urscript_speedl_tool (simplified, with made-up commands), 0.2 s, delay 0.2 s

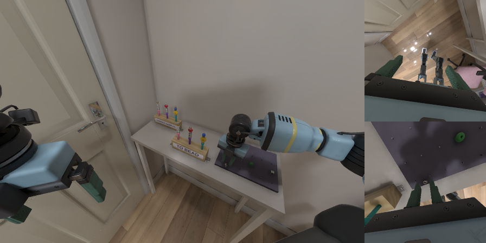R 212 486 349, 0 100 0, 77 0 -64, 23. L -211 242 86, 0 100 0, 97 0 26, 110. Base. Camera 1340, 0 60 80, 100 0 0

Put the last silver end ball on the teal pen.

right: speedl(in_tool([0.001, 0.001, 0.061, 0.00, 0.00, 0.00]), a=5)
right: rq_move(209)
left: speedl(in_tool([0.000, 0.000, 0.000, 0.00, 0.00, 0.00]), a=5)
left: rq_move(0)
set_base([0.000, 0.000, 0.00])
